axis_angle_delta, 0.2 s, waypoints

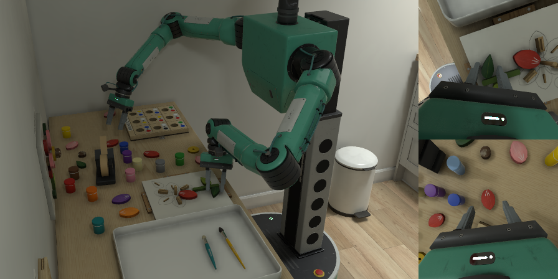R 636 -353 84, 39 19 -90, 45 -89 0, 66. L 407 177 35, 19 29 -94, 84 -54 0, 40. Base. Camera 957 1387 936, -35 -81 -47, -92 40 1

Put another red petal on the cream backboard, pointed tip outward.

right position: 0.0 0.0 0.0
left position: 0.5 -1.3 3.0; rotation: -0.14 -0.15 -0.98 0.6; gripper: 6.6
base: 0.0 0.0 0.0
